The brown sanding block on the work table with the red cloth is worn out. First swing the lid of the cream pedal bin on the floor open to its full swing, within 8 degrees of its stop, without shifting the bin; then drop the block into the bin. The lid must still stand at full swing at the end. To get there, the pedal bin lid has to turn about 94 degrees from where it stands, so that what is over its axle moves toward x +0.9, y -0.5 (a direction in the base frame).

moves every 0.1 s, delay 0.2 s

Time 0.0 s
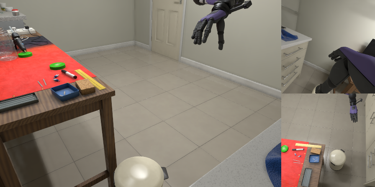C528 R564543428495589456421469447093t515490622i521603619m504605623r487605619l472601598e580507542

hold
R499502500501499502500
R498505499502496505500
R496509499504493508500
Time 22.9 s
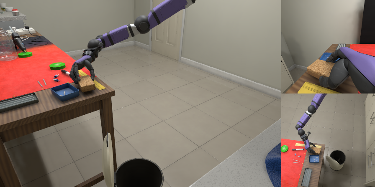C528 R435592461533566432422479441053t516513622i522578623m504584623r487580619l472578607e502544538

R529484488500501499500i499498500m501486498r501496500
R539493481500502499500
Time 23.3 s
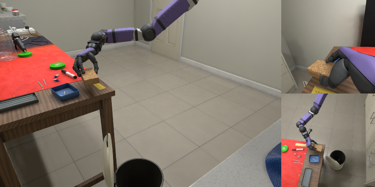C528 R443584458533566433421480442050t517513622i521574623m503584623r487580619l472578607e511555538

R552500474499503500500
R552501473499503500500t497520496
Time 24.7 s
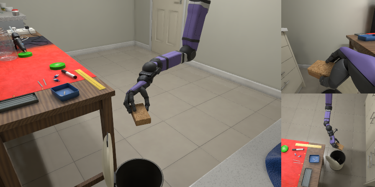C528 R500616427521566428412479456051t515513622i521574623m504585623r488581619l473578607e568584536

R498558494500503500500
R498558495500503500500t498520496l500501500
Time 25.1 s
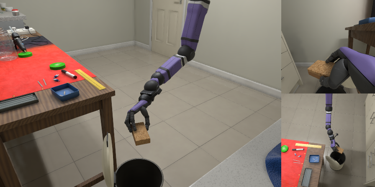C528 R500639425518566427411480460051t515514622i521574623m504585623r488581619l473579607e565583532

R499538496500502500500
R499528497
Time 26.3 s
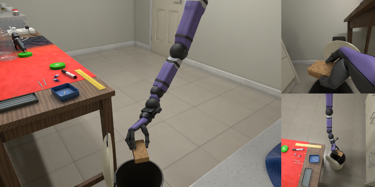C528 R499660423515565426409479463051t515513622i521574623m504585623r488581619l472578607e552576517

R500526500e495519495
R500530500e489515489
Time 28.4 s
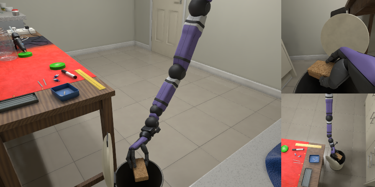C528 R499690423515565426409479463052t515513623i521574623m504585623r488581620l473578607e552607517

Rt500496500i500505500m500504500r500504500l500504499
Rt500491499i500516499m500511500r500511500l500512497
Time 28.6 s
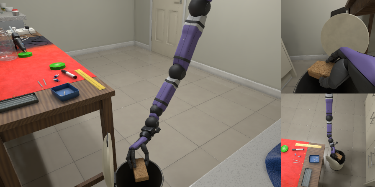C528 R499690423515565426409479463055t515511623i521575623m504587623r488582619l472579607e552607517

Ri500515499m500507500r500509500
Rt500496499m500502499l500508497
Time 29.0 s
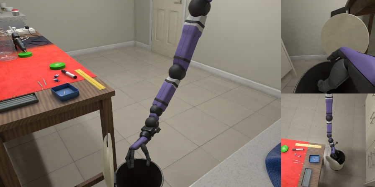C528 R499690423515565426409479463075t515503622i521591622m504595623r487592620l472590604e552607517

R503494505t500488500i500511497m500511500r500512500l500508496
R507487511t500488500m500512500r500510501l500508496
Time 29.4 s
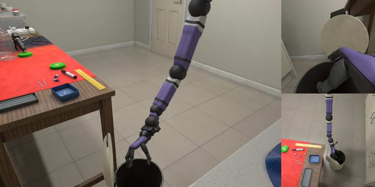C528 R499688423515565426409479463089t515495622i521599620m504600623r487601620l472597601e554608519

R516467524
R517465525
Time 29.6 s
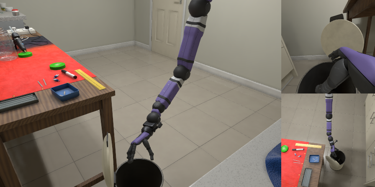C528 R502684428515566426409480463093t515491622i521603619m504605623r487604620l472601599e561612526

R516467524
R514472521
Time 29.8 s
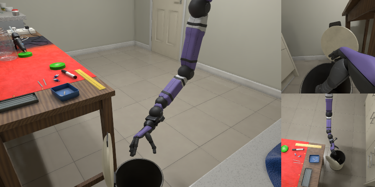C528 R506677433515566426409480463093t515490622i521603619m504605623r487605619l471601599e569614535

R510479515
R507484510
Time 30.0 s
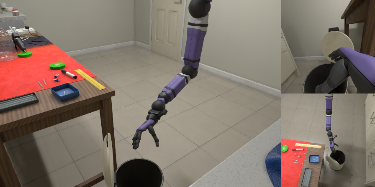C528 R509671438515566426409480463093t515490622i521603619m504605623r487606619l471601599e576615541

R504491506
hold
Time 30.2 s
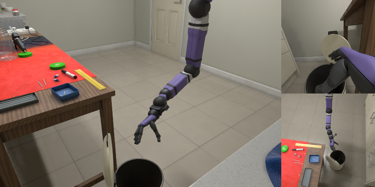C528 R511667441515566426409479463093t515490622i521603619m504605623r487606619l471601599e580615545

hold
hold
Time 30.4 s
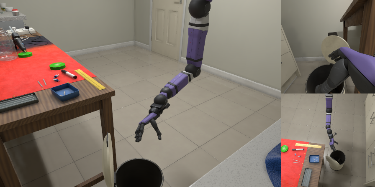C528 R512665442515566426409480463093t515490622i521603619m504605623r487606619l471601599e582615547

hold
hold
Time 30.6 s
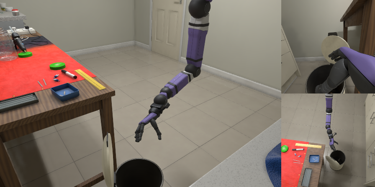C528 R512665442515565426409479463093t515490622i521603619m504605623r487606619l471601599e582615547

hold
hold
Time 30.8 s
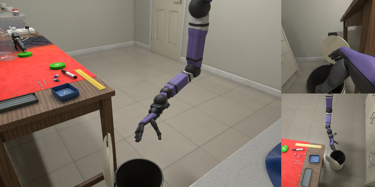C528 R512665442515565426409479463093t515490622i521603619m504605623r487606619l471601599e582615547

hold
hold
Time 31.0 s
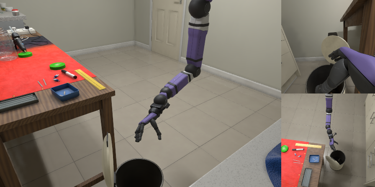C528 R512665442515565426409479463093t515490622i521603619m504605623r487606619l471601599e582615547

hold
hold
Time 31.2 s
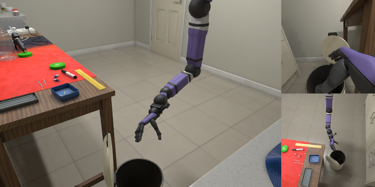C528 R512665442515565426409479463093t515490622i521603619m504605623r487606619l471601599e582615547

hold
hold
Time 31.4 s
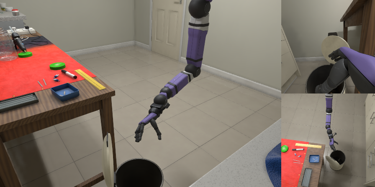C528 R512665442515565426409479463093t515490622i521603619m504605623r487606619l471601599e582615547

done
